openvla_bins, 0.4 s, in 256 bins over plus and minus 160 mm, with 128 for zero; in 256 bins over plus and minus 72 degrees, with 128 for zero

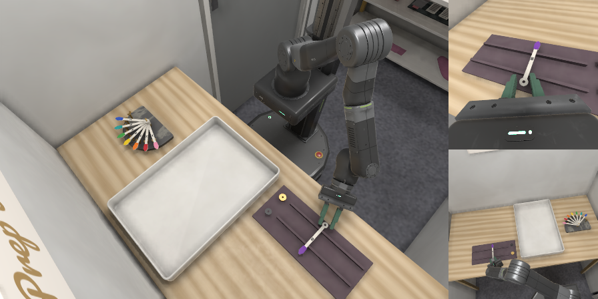R 344 248 993, -30 94 17, -91 -34 25, 28. Base. Camera 1864, -7 -49 -87

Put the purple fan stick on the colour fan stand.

128 129 130 128 129 128 0 128 128 128
